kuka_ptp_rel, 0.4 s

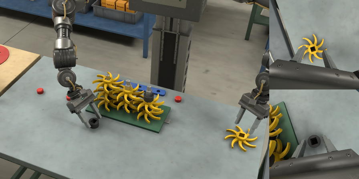R joints 79 19 -108 53 -34 25 -118, 696 -119 879, 18 59 -79, 96 -29 0, 57. L joints 94 64 -114 90 -49 3 -95, 559 471 927, 29 -18 -94, -54 -84 0, 57. Torso joints 792. Base. Camera 1608 386 1932, -72 -25 -65, -34 94 1

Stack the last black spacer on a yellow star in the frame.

R: PTP_REL {A1 -0.04, A2 -0.11, A3 -0.03, A4 -0.19, A5 0.01, A6 0.12, A7 -0.03}
R: GRIP(16.7)
